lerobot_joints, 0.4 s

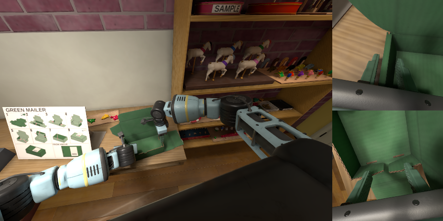R joints 89 23 -98 80 79 -75 -31, 509 -114 72, 2 0 -100, 100 1 2, 62. L joints 71 22 -96 93 14 -79 83, 525 98 31, 69 15 -71, 0 -98 -21, 33. Torso joints 497. Base. Camera 118 -25 629, 71 -23 -66, -30 -95 0
{"right_j1.pos": 89.1, "right_j2.pos": 22.8, "right_j3.pos": -97.7, "right_j4.pos": 79.8, "right_j5.pos": 79.2, "right_j6.pos": -74.7, "right_j7.pos": -31.0, "right_grip.pos": 57, "left_j1.pos": 71.3, "left_j2.pos": 21.8, "left_j3.pos": -96.3, "left_j4.pos": 93.4, "left_j5.pos": 13.5, "left_j6.pos": -79.3, "left_j7.pos": 83.2, "left_grip.pos": 30, "t1.pos": 497.4, "forward.pos": 0.0, "left.pos": 0.0, "turn_left.pos": 0.0}

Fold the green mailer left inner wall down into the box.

{"right_j1.pos": 88.0, "right_j2.pos": 22.1, "right_j3.pos": -98.2, "right_j4.pos": 77.9, "right_j5.pos": 79.6, "right_j6.pos": -74.4, "right_j7.pos": -32.1, "right_grip.pos": 58, "left_j1.pos": 70.5, "left_j2.pos": 21.6, "left_j3.pos": -97.3, "left_j4.pos": 91.5, "left_j5.pos": 12.2, "left_j6.pos": -80.4, "left_j7.pos": 83.9, "left_grip.pos": 29, "t1.pos": 496.3, "forward.pos": 0.0, "left.pos": 0.0, "turn_left.pos": 0.0}
